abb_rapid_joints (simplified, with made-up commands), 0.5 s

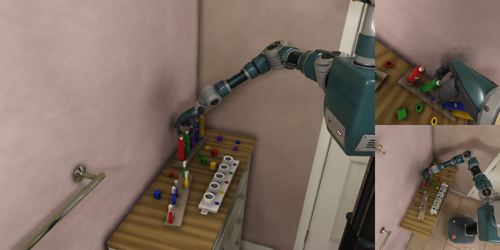R joints 69 77 -103 84 56 -25 49, 523 -491 988, 0 1 -100, 97 -26 0, 34, tips 15 22 124, 23 71 125, 6 72 125, -10 40 66, -22 39 60. Torso joints 901. Base. Camera 489 792 1703, 2 -89 -46, -100 -3 1
MoveAbsJ [69.0,76.7,-102.6,83.6,56.0,-25.4,48.5], v10, fine, tool0;
g_MoveTo 34.3;
Set_thumb [15.2,22.4,124.0];
Set_index [23.3,71.4,124.8];
Set_middle [6.0,72.0,125.0];
Set_ring [-10.0,40.3,66.3];
Set_little [-21.5,39.1,59.9];
Set_torso [900.6];
Set_base [0.0,0.0,0.0];

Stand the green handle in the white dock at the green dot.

MoveAbsJ [68.5,76.4,-102.5,83.2,55.3,-25.0,49.2], v10, fine, tool0;
g_MoveTo 27.1;
Set_thumb [15.2,25.7,124.0];
Set_index [23.3,68.9,124.8];
Set_middle [6.0,68.5,125.0];
Set_ring [-10.0,40.3,66.4];
Set_little [-21.3,39.1,60.0];
Set_base [0.0,-0.1,0.0];
